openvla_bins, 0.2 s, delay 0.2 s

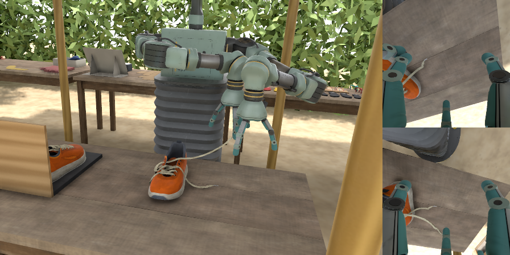R 151 0 1176, -5 95 31, 89 19 -43, 142, tips 0 -82 147, 71 41 147, -71 41 147. L 186 55 1012, -4 95 31, 99 8 -11, 142, tips 0 83 146, 70 -40 147, -71 -41 147. Base. Camera 535, 5 -95 -32

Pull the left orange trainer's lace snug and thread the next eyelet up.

127 154 137 128 128 128 255 128 128 128 128 128 128 128 128 128 127 154 137 128 128 128 255 128 128 128 128 128 128 128 128 128 128 128 128
